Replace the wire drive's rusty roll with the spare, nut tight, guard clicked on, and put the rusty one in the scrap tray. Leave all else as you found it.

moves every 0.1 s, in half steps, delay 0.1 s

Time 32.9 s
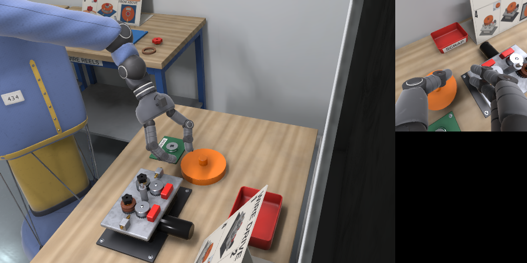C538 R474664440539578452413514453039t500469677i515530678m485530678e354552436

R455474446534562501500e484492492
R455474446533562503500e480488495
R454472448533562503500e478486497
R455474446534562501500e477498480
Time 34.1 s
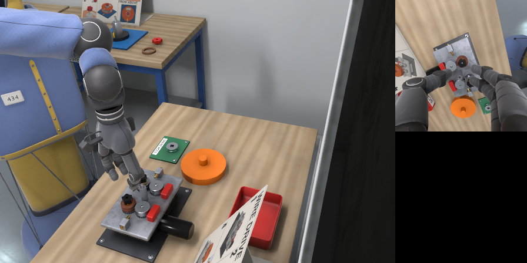C538 R445658408500600500436500577039t500469677i515530678m485530678e335555418

hold
hold
hold
hold
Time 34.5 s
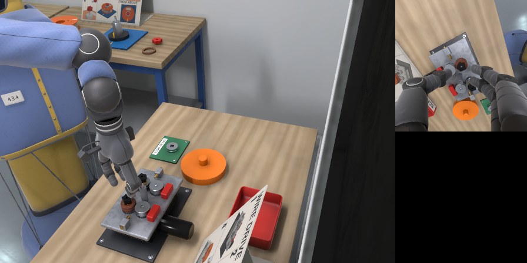C538 R445660408500600501438500578039t500469677i515530678m485530678e335556417

hold
hold
hold
R499504502498510499500t500503499i500498499m500497499
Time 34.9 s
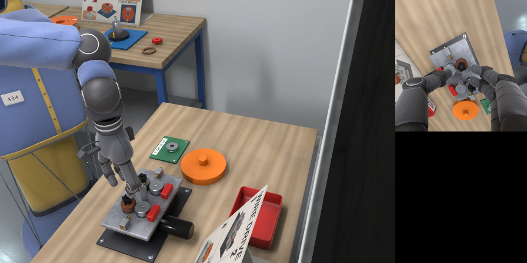C538 R445660408500600501438500578039t500469677i515530678m485530678e335556417

R499510502498522499500t500513496i500490497m500490497
R500516500500536500500t500504499i500497499m500497499
R500522500500546500500t500513496i500489498m500490498
R500530500498544499500t500494503i500503502m500503502
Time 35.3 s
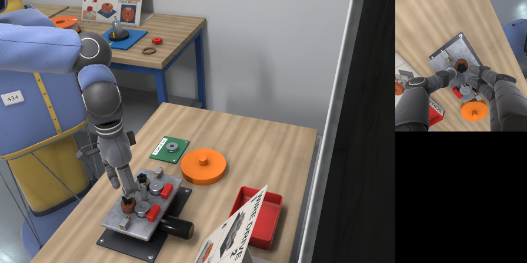C538 R445664407500600500459500591023t500478674i515523676m485524676e335561413

R501532503500534500500e510518491
R499530502500520500500t500492503e510504501
R501524504e508500503
R499514504t500499500
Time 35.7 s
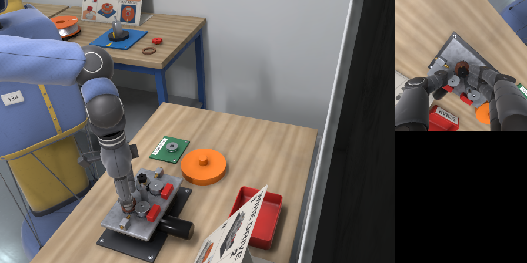C538 R445671407500600500475500597033t500472677i515527678m485527678e336562412

Ri500501500
hold
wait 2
Rt500506500i500495500m500495500
hold
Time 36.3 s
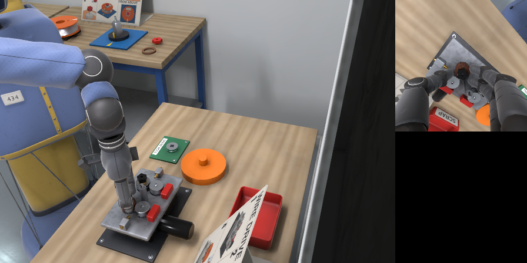C538 R445672407501600500475500597033t500471677i515527678m485527678e335562412

R499498504t500506500i500495500m500495500
Rt500506500i500495500m500495500
Rt500506500i500495500m500495500
R501498503499494502500t500506500i500495500m500495500
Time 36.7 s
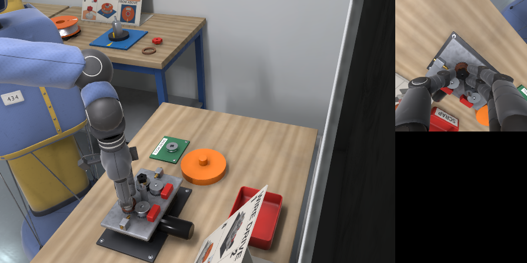C538 R445672407501600500475500597019t500480677i515521678m485520678e335562412

R501498503499474502500t500501500i500495500m500495500
R502496505500452500500i500495500m500495500
R501498504500428500500t500503499i500499499m500499499
R501498503500412500500t500516494i500490496m500492497e505476527
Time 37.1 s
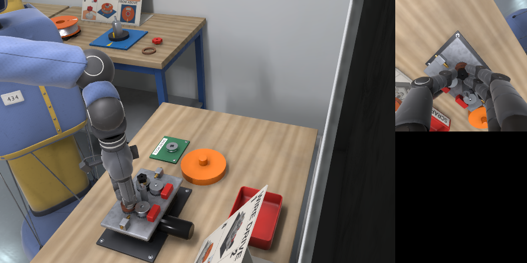C538 R445672407500600500451500587014t500480677i515518679m485516679e336559415

R501498503500406500500t500527487i500481491m500484492
R501496504500404500500t500534481i500474488m500476489
R500496506501404498500t500532482m500476489e506470532
R498496506501406498500
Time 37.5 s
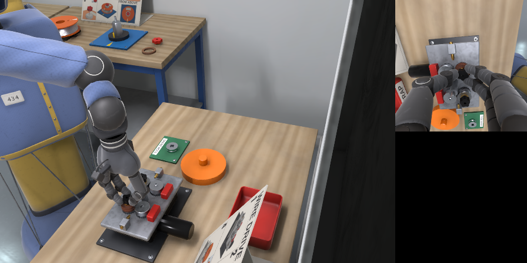C538 R445672407500600500406500533009t500484676i515517678m485515677e337552422

R499494504500420500500e503500503
R499494504500438500500e500526475
R499496502501466498500
hold
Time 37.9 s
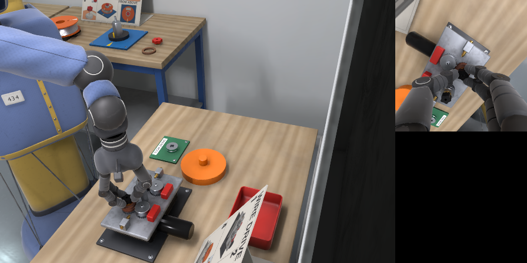C538 R445672408500600500402500480009t500484676i515516678m485515677e337553421

hold
R494494500t500524488i500481492m500482492
R489490501500500500500t500508497i500493498m500494498
R482478498t500499500i500501500m500501500
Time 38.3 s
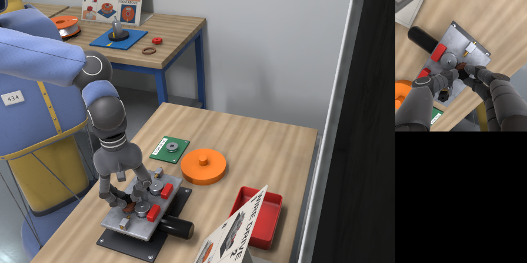C538 R445672408500600500402500478010t500483676i515516678m485514677e336553421

R476462496t500500499i500503500m500503500
R473452497t500502498i500506500m500506500
R477456500499506502500t500502498i500506500m500506500
R485474507499530502500t500489500i500512501m500513501
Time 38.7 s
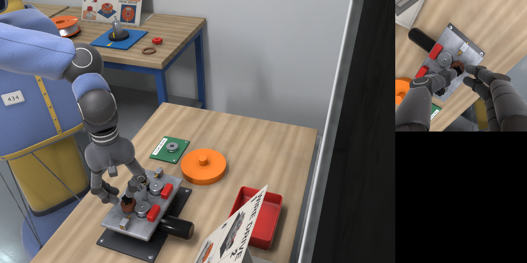C538 R440665407501600500402501478015t500480676i515519677m485517677e330548422

R490492518499556502500t500481500i500519501m500519501
R488500521499566502500t500475500i500525500m500525500
R488498523499568502500t500474500i500527500m500527500
R487496525500566500500t500473500i500527500m500527500
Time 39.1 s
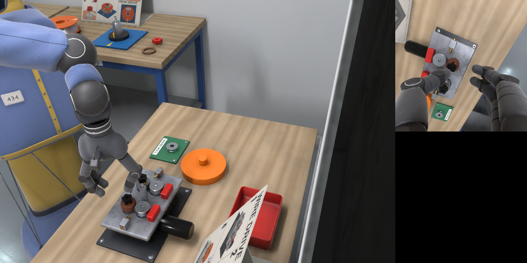C538 R437663410500600500402500518061t500458677i515541678m485540678e328551418

R488498523500562500500t500476500i500524500m500525500
R493498514499538502500
R500498506499512502500
hold
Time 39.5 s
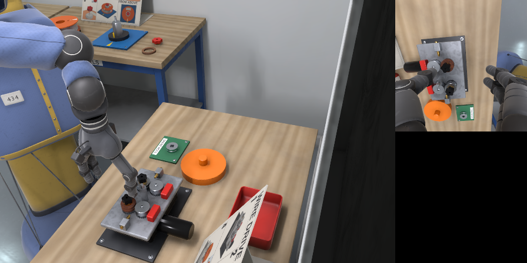C538 R435663413500600500415500552115t500431677i515568679m485568678e326554414

R499498504500500500500t500499500
hold
hold
hold
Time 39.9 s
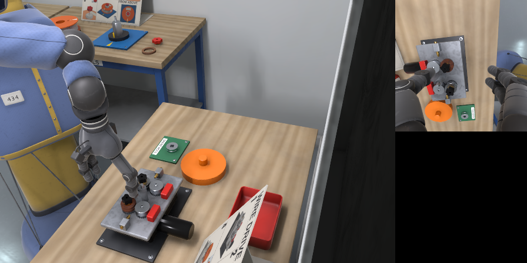C538 R435663413500600500415500552117t500429677i515569678m485569678e326554414

R493504527
R485514550
R481522555e496506492
R482526547e499508491
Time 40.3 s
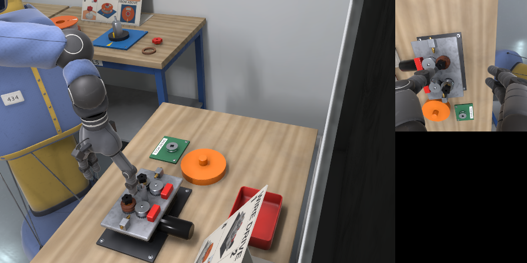C538 R433665420500600499415500552117t500429677i515569678m485569678e325554413

R486530529e501516485
R489532509e500520481
R486520493e491514482
R481504483e484508486
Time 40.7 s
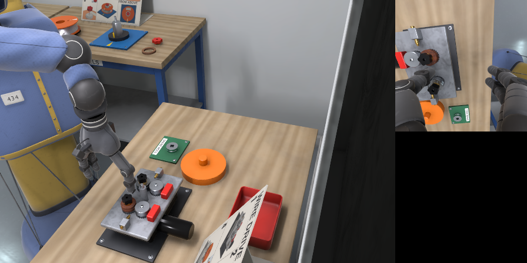C538 R430672424500600499415500552117t500429677i515569678m485569678e324556411

R478496478e479504488
R477496475
R484498467t500496499
R495498465t500494499
